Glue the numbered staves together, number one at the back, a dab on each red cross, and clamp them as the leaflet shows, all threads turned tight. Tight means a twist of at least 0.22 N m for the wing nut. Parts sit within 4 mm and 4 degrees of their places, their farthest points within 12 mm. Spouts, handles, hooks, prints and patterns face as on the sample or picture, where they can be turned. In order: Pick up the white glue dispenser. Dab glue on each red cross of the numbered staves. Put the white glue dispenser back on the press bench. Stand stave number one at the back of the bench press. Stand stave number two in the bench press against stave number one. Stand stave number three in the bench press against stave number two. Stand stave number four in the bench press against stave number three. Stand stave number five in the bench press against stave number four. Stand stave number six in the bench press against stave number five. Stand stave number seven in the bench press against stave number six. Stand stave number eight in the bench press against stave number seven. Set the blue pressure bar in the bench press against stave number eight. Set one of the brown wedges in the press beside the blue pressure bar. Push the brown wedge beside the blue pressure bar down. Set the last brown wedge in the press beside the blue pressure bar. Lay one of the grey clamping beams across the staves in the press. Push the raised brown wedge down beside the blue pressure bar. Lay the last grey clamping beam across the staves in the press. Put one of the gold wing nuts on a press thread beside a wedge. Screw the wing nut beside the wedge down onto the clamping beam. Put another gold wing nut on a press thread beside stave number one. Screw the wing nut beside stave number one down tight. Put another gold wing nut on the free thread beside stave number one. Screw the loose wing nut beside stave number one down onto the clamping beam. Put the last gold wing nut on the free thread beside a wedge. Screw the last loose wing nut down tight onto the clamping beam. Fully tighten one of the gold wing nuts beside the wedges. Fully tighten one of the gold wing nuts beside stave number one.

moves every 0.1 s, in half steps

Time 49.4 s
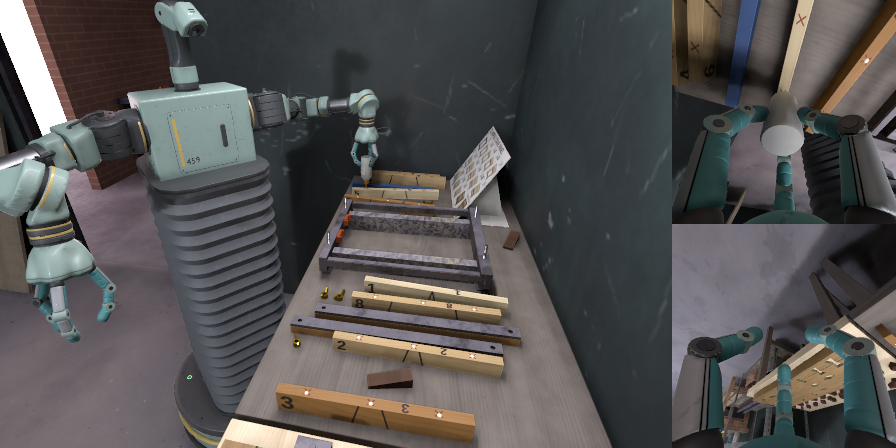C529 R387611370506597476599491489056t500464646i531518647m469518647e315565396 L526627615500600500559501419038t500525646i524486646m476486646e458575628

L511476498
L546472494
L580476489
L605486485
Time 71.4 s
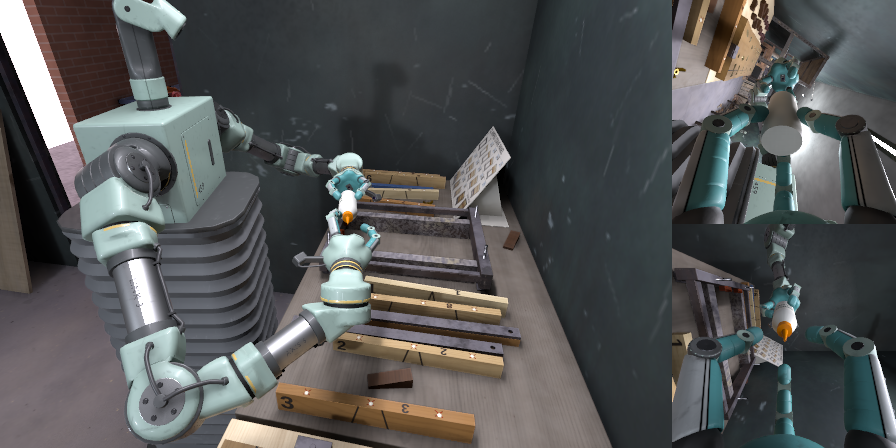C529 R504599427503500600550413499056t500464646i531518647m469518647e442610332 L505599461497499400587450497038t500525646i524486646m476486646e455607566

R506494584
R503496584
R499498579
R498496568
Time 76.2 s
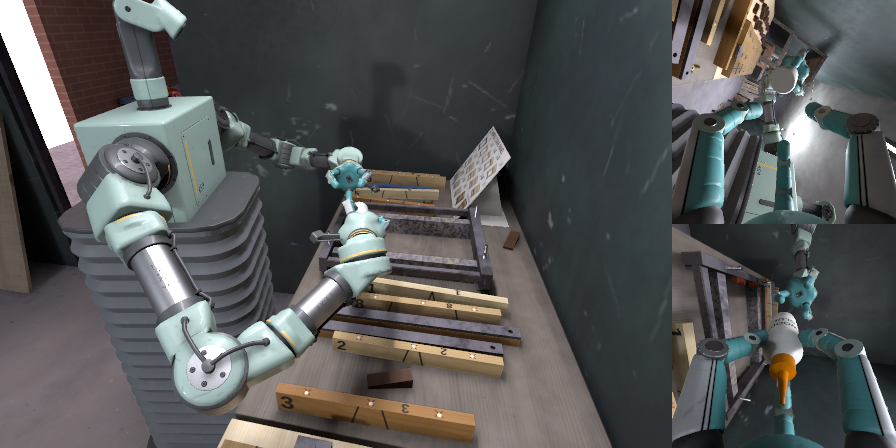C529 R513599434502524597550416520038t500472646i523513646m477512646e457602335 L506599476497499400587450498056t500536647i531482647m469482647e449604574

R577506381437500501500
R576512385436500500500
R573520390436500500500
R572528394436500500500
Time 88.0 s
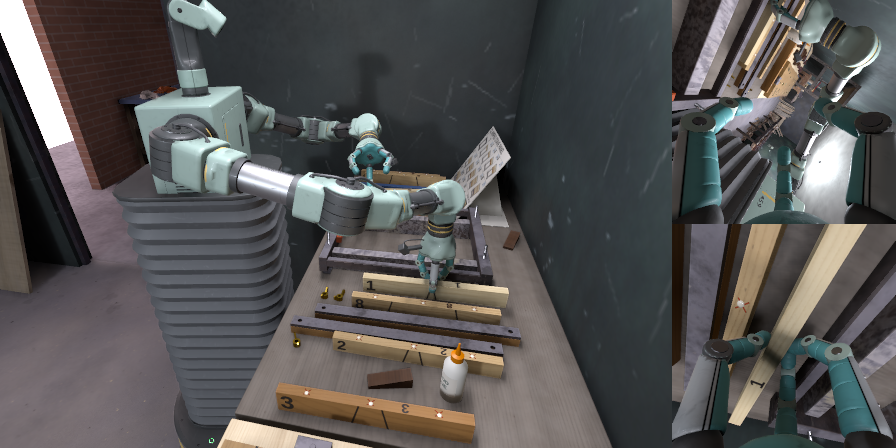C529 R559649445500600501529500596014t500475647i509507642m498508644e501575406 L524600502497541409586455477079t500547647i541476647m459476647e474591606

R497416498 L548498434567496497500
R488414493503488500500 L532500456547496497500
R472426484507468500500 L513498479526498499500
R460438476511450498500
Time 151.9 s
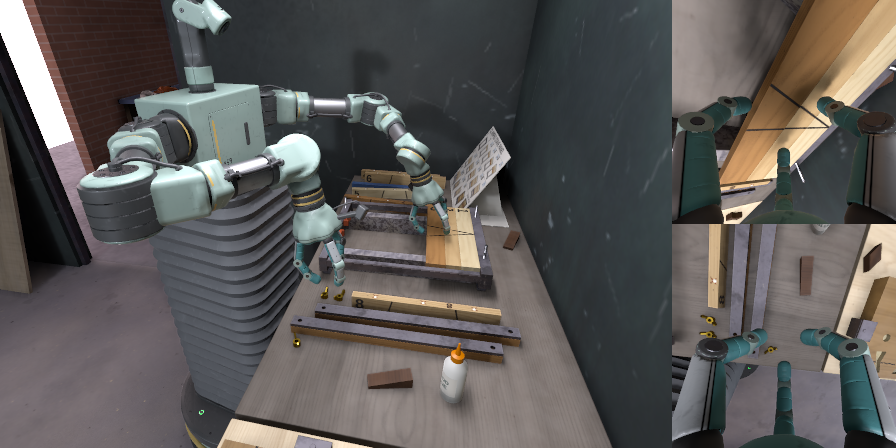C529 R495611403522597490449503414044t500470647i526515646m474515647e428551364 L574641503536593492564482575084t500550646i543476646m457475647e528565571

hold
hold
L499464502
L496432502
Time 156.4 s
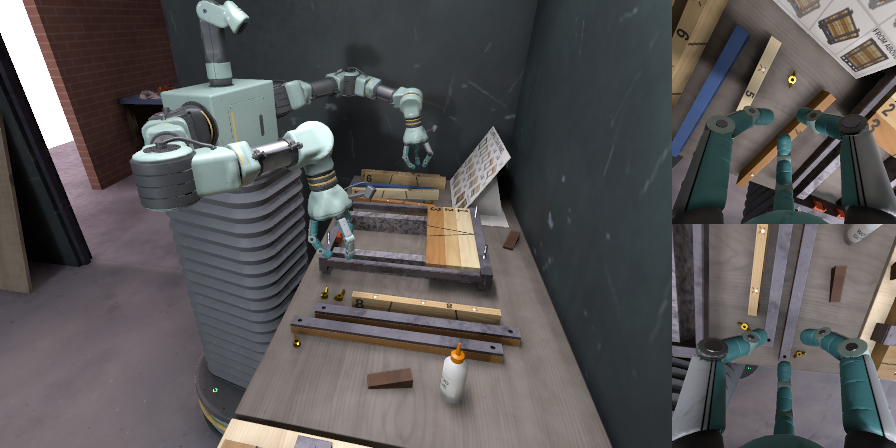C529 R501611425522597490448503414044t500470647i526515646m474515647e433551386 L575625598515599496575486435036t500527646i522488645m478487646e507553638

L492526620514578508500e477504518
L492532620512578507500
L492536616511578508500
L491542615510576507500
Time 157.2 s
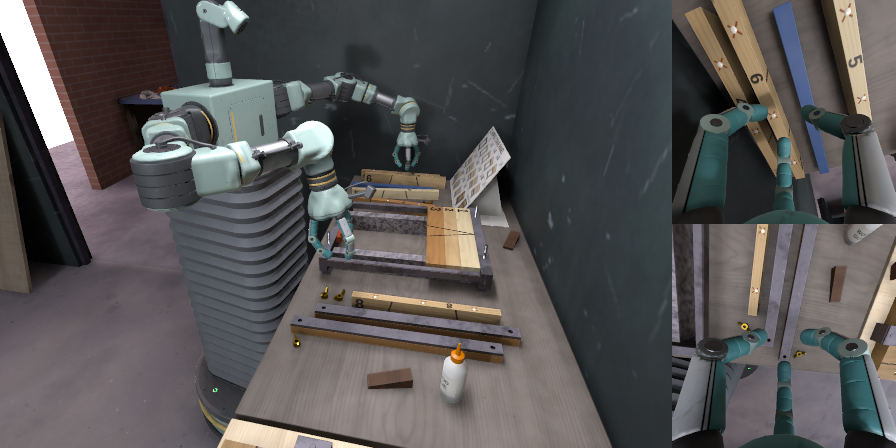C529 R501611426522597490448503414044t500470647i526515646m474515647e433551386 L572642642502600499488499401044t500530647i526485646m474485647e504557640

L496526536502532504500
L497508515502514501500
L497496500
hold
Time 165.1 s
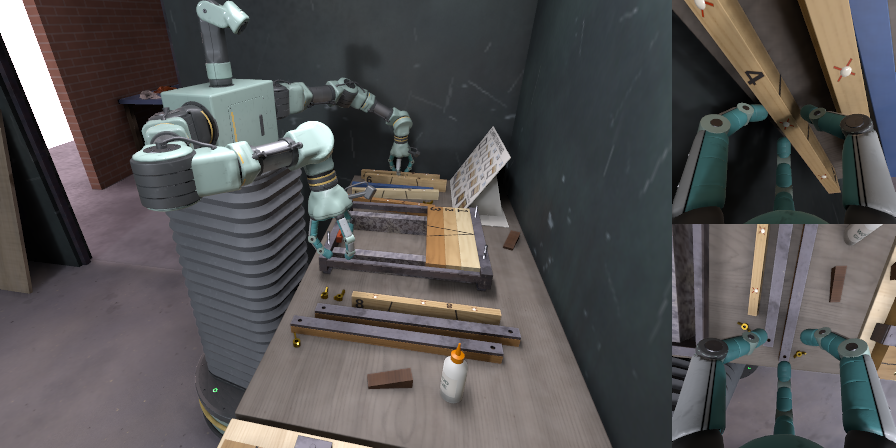C529 R501611425522597490448503414044t500470647i526515646m474515647e433551386 L568656659504599513472514405044t500530647i526485647m474485646e504562640

hold
hold
hold
hold
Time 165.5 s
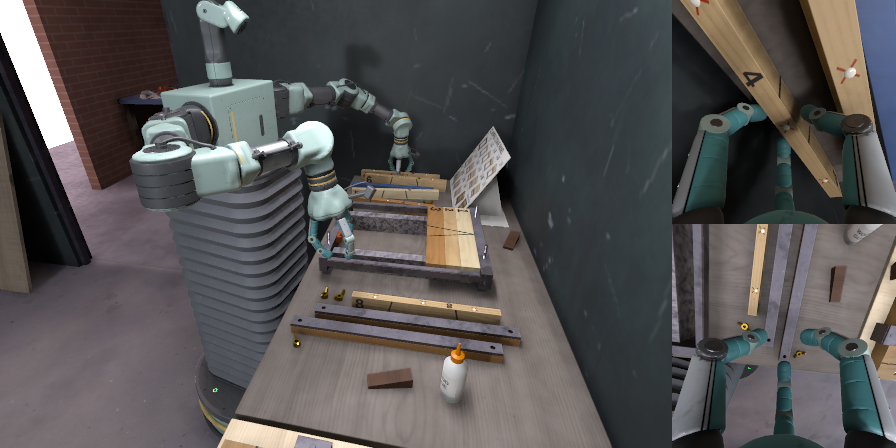C529 R501611425522597490448503414044t500470647i526515646m474515647e433551386 L568656659504599513472514405044t500530647i526485647m474485646e505563640

Rt500492500i507504500m493504500 Lt500495500i496502500m504503500
Rt500486500i512507500m488507500
Lt500495500i496502500
Ri507504500 Lt500495500i496503500m504502500
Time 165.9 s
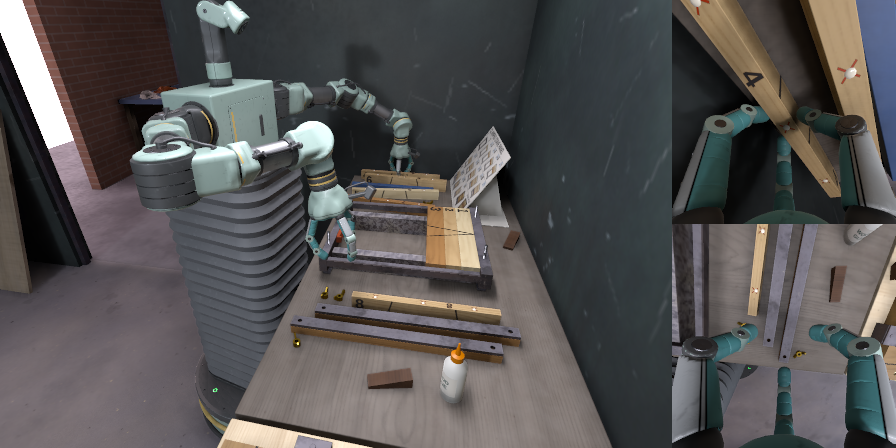C529 R501611425522597490448503414069t500457647i536521646m464521647e433551386 L568656659504599513472514405035t500525647i522487647m477487646e505563640

Lt500495500i496503500m504502500
Lt500498500i496503500m504503500
Lt500501500i495503500m504503500
Li495504500m505504500
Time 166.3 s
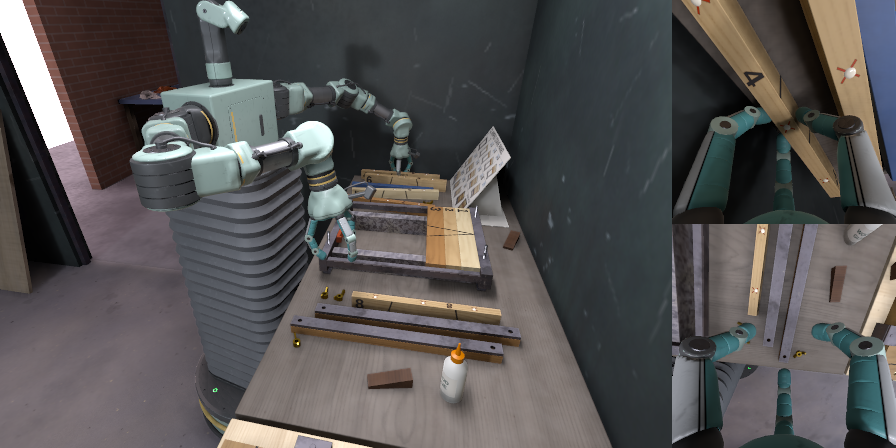C529 R501611425522597490448503414072t500456647i538522646m462522647e433551386 L568656659504599513472514405030t500524647i519488647m481488647e505563640

Li494504499m505504499
Li494504499m505504499
Li494504499m505504499
Li495504499
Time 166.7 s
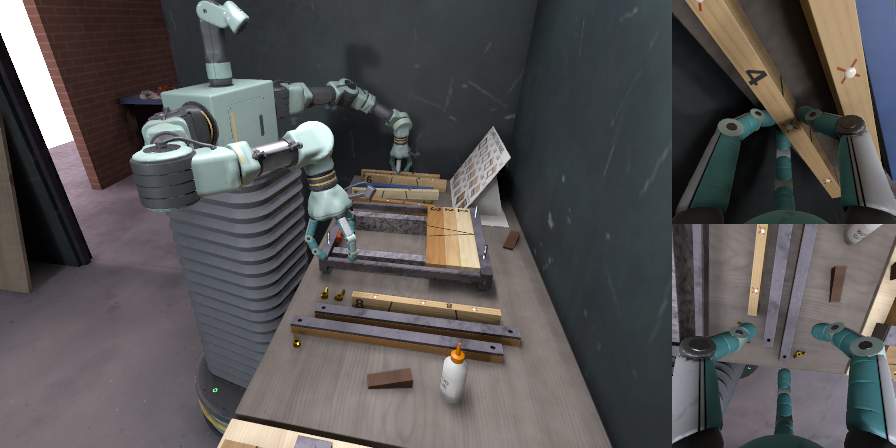C529 R501611425522597490448503414072t500456647i538522646m462522647e433551386 L568656659504599513472514405024t500526647i514491647m486491647e505563640

Li495504499m505504499
Li495504499
Li495504499m505504499
Li499502499m505504500
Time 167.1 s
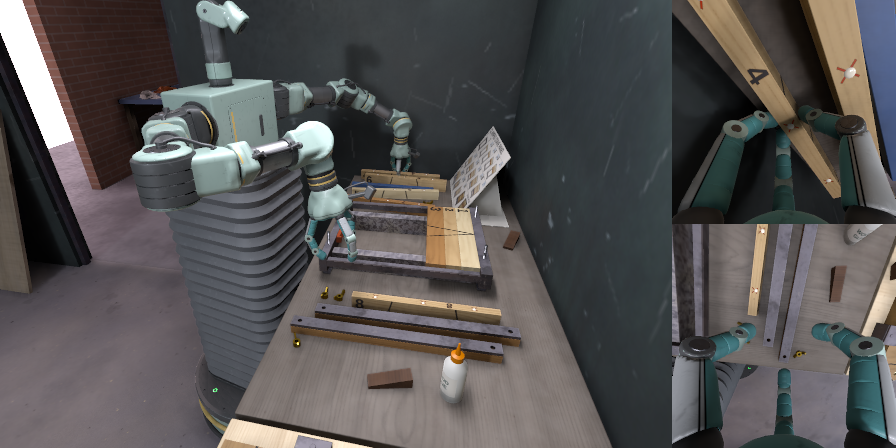C529 R501611425522597490448503414072t500456647i538522646m462522647e433551386 L568656659504599513472514405020t500527648i510492648m489492647e505563640

hold
Lm505505499
Lm506506499
Lt500493498i494505497m506506496
Lt500486494i486510491m513510490
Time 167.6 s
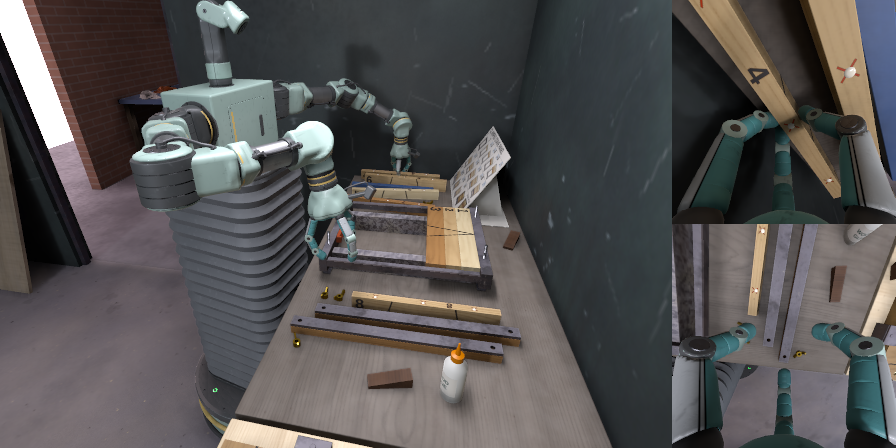C529 R501611425522597490448503414072t500456647i538522646m462522647e433551386 L568656659504599513472514405017t500527648i510492647m492493648e505563640

Lt500479491i480513486m520514484
R499488514511506491500 L497490498i481513486m520514484
R502472541534518473500 L497478498m519514485
R507462565553528462500 L496462499
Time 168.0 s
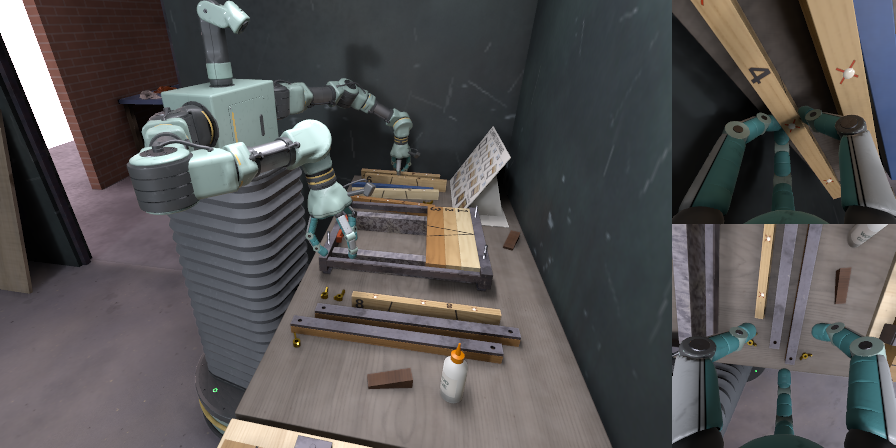C529 R502609429528596497445513417072t500456647i538522646m462522647e431553385 L568655659504599513472514405013t500526647i506494645m495494646e504563640

R513462571563536462500 L496446499
R523468571565542468500 L496428499
R531478567566546477500 L497414498
R529486568567550487500 L492412477499504502500
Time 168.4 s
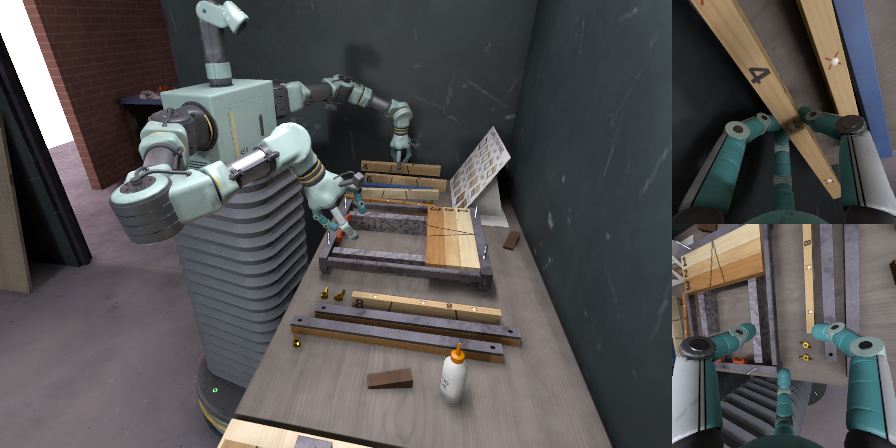C529 R506603443550583524434554448072t500456647i538522646m462522647e424565384 L568644659504599513472514405012t500526647i506494645m495494646e500559644

R517490572568550495500 L480418436499512504500
R505494575568552502500 L470426399497518508500
R497496572567552509500 L464434382497520508500
R495496571565552516500 L464440377494520508500
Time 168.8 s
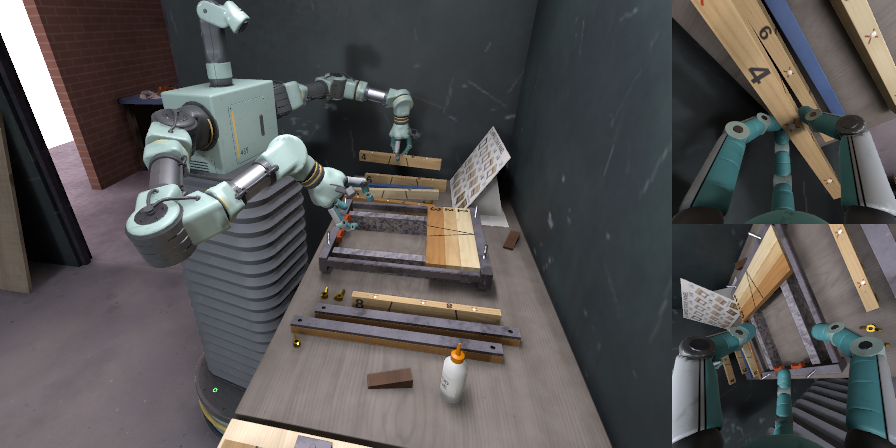C529 R509602458560570538425566499072t500456647i538522646m462522647e425578386 L564630643502599512462511408012t500526647i506494645m495494646e494557648

R495496568565550520500 L463446374494520508500
R494498562559546521500 L461454373493518510500
R494498552553538519500 L461458373493518510500
R494498535537526514500 L461460370493518510500
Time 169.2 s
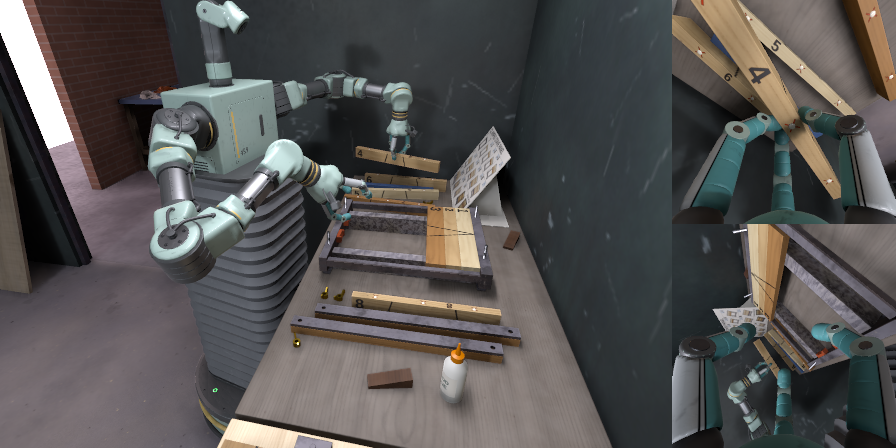C529 R509601470564562545424546545072t500456647i538522646m462522647e430590391 L557622620498600508451506413012t500526647i506494645m495494646e496555647

R494496518520514507500e509514509 L459464369493518510500
Re505502504 L459466369490518510500
L461470370490516510500
L461472370490516510500
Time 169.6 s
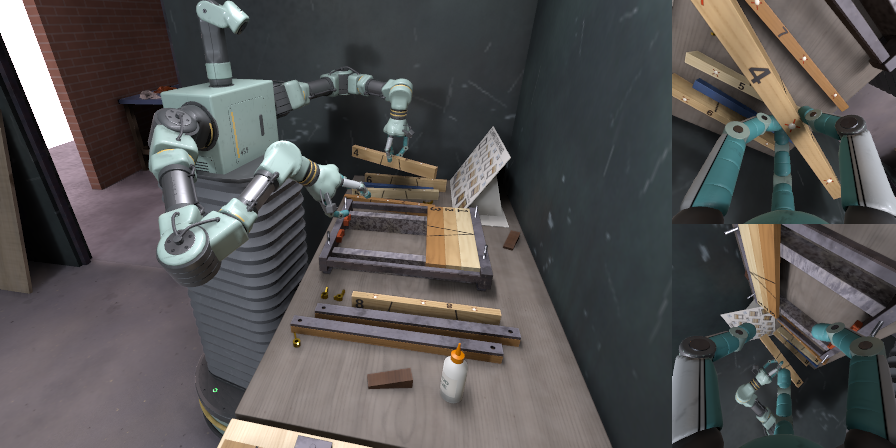C529 R508601472565560546425540554072t500456647i538522646m462522647e431592393 L550616595492600503441498419012t500526647i506494645m495494646e503552641

L459476369490514510500
L459478369487514511500e557482442
L459480369487514511500e557478435
L461482370487514511500
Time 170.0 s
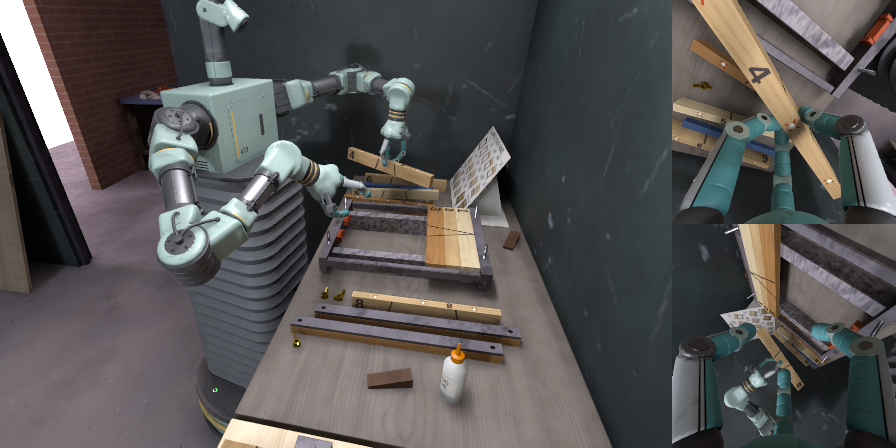C529 R508601472565560546425540553072t500456647i538522646m462522647e431591393 L543612570486599498434489426012t500526647i506494645m495494646e514548631

L461486370487512511500
L462484368485510511500
L461486370485510511500
L461488370486510512500
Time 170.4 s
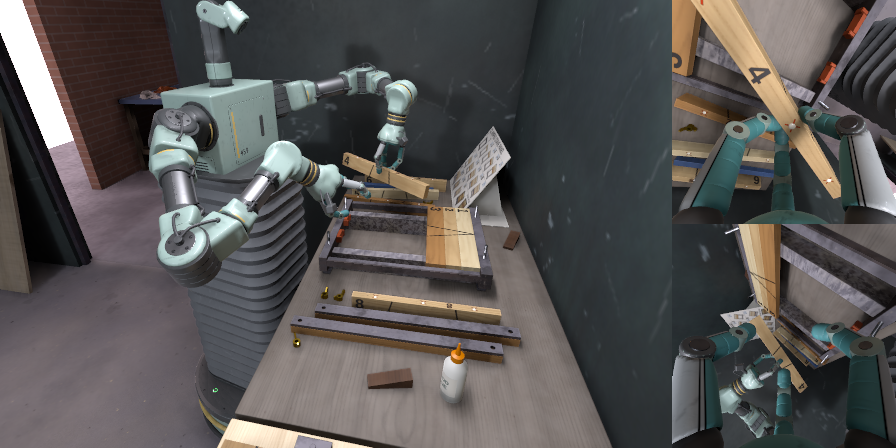C529 R508601472565560546425540553072t500456647i538522646m462522647e431592393 L537610545478597491430478432012t500526647i506494645m495494646e524547616

L461490370485508514500
L459492369483508513500
L461492370483506513500
R497498500 L461492370483506513500
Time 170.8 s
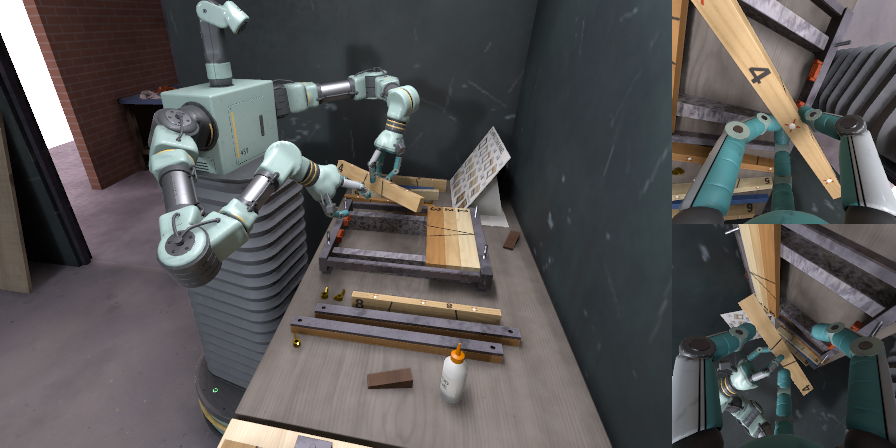C529 R508601472565560546425540553072t500456647i538522646m462522647e431592393 L529609520470594483428466439012t500526647i506494645m495494646e532550599

L461494370482506514500
L461496370481506513500
L463498371481506513500
L464496382483504513500
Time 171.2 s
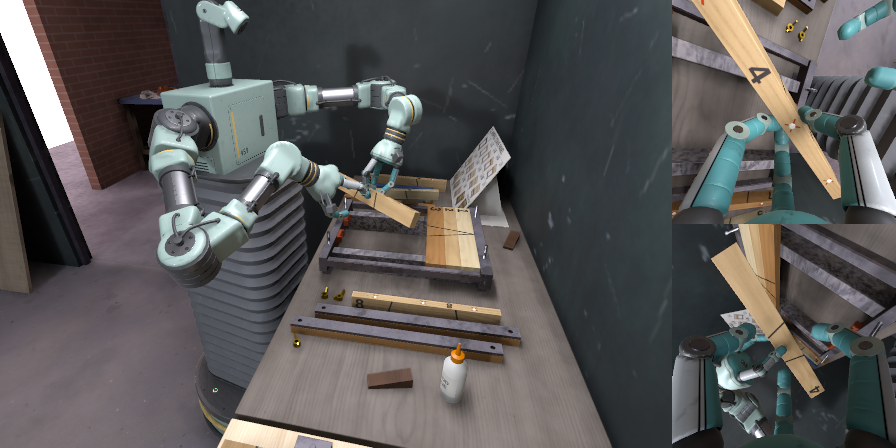C529 R508601472565560546425540553072t500456647i538522646m462522647e431592393 L523609495461588474430453446012t500526647i506494645m495494646e537556580

L469496400486504509500
L478496432490502507500
L489496467
L496498492497500500500
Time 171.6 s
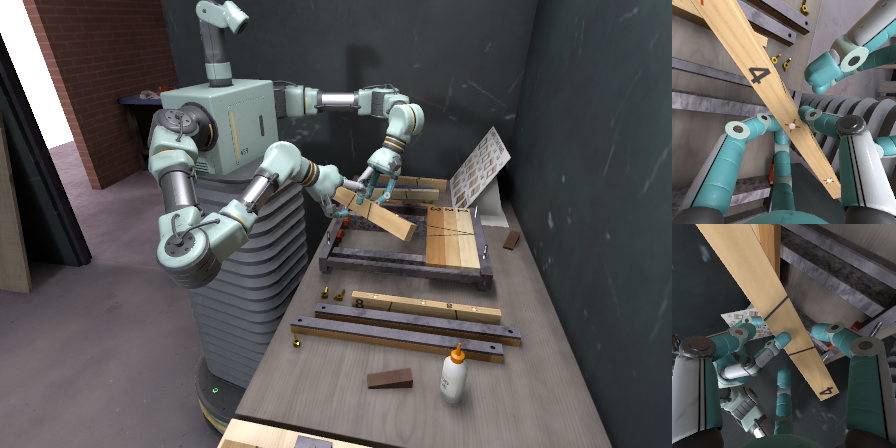C529 R508601472565560547425540553072t500456647i538522646m462522647e431592393 L518609479456584470431446451012t500526647i506494645m495494646e537559568

hold
hold
hold
hold
R499498502 L499496504
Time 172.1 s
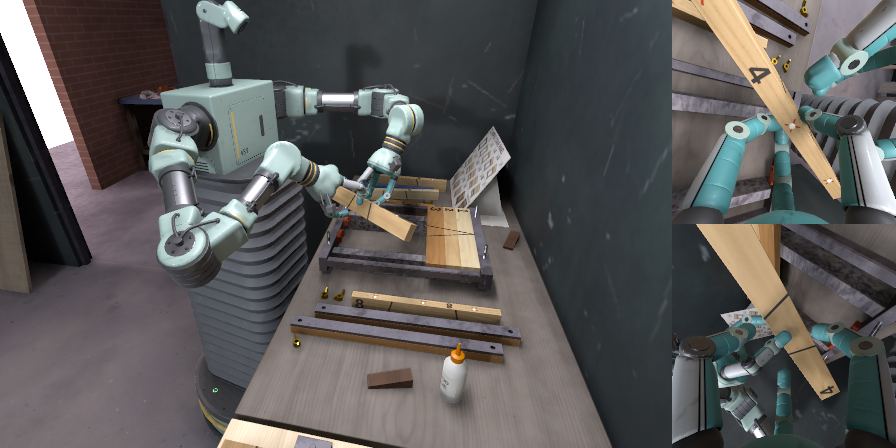C529 R508601472565560547425540553072t500456647i538522646m462522647e431592393 L518609479456584469431446451012t500526647i506494645m495494646e537559568

L501498506
R499498504
L499498504
hold
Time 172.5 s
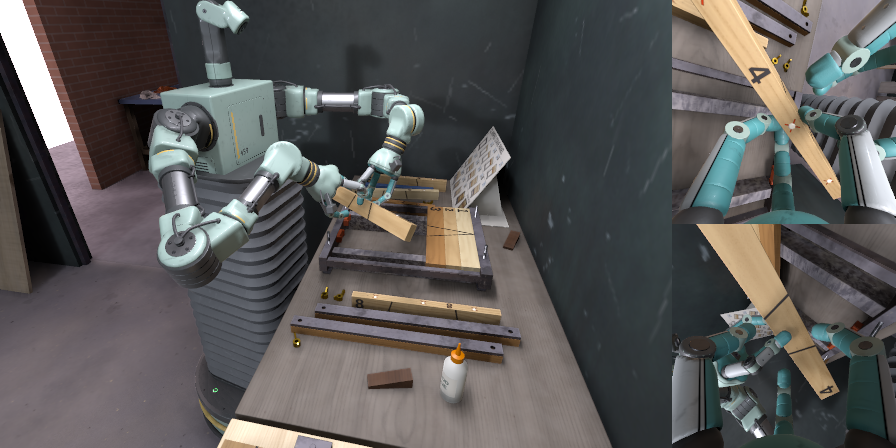C529 R508601472565560547425540553072t500456647i538522646m462522647e431592393 L519609480456584469431446451012t500526647i506494645m495494646e537559568

hold
R494504501507500488500
R496512502515502476500
R504520508513502479500
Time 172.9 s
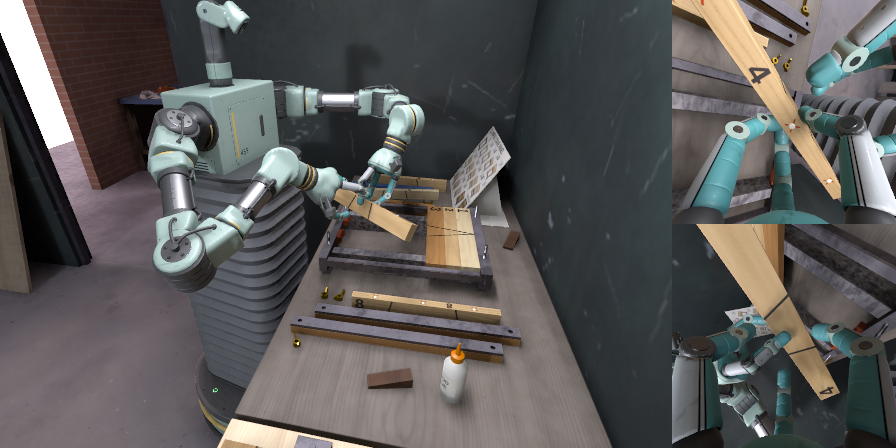C529 R508602472569553549428542555072t500456647i538522646m462522647e426596393 L519609480456584469431446451012t500526647i506494645m495494646e537559568

R520520517
R533520526
R536522529
R525516520500500500500
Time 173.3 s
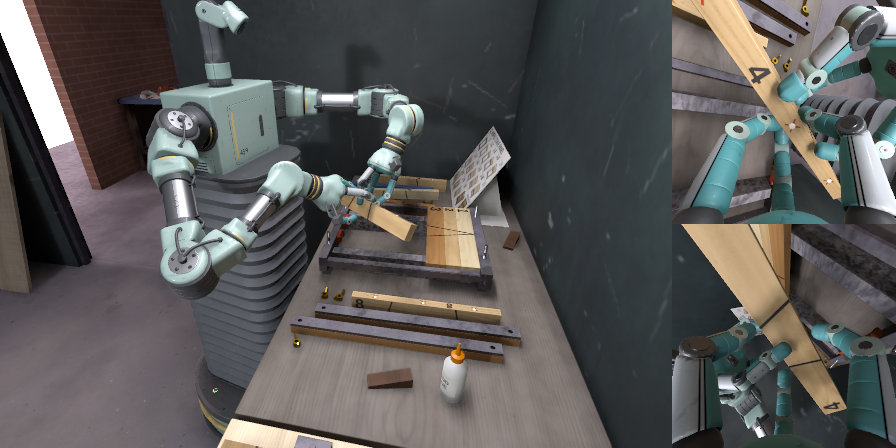C529 R513606476572549550430544557072t500456647i538522646m462522647e428603398 L519609480456584469431446451012t500526647i506494645m495494646e537559568

hold
R498498503
hold
hold
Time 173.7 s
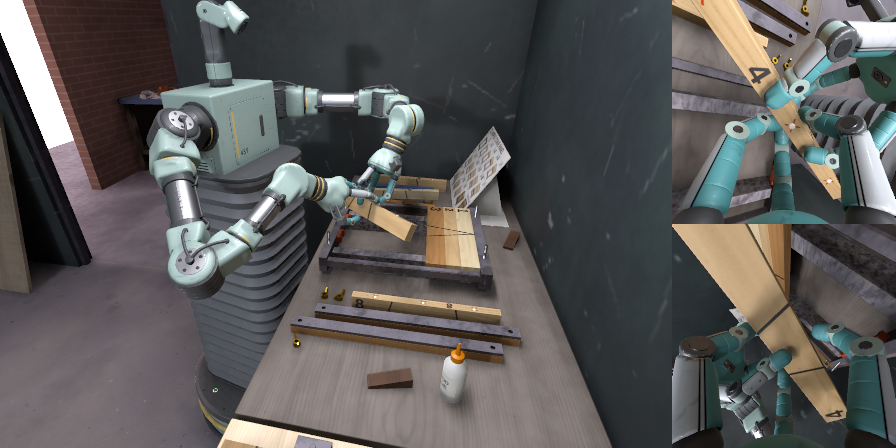C529 R515608477572549550430544557072t500456647i538522646m462522647e429604399 L519609480456584469431446451012t500526647i506494645m495494646e537559568

hold
Rt500505500i497498500m503498500
Ri496497500m504497500
Rt500506500m504497500
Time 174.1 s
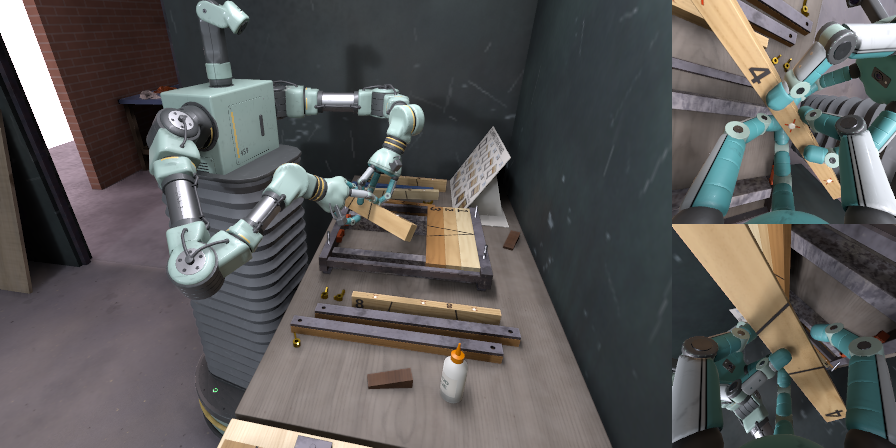C529 R515608477572549550430544557067t500459647i536521646m464521647e429604399 L519609480456584469431446451012t500526647i506494645m495494646e537559568

Rt500506500i496498500m504497500
Rt500506500i496498500m504497500
Rt500501500i496498500m505498500
Ri501500500m505498500
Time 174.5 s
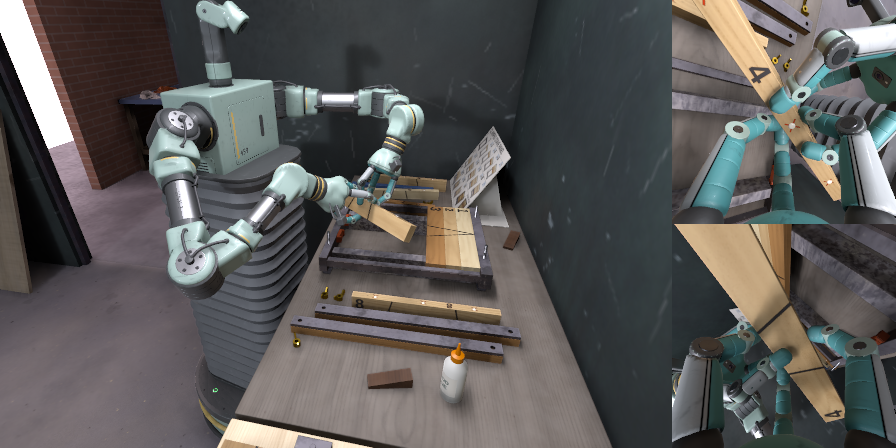C529 R515607477572549550430544557058t500464647i533519647m468518647e429604399 L519609480456584469431446451012t500526647i506494645m495494646e537559568

Rm505498500
Rm505498500
Ri499500500m506498500
Rt500506499i494497499m506497498
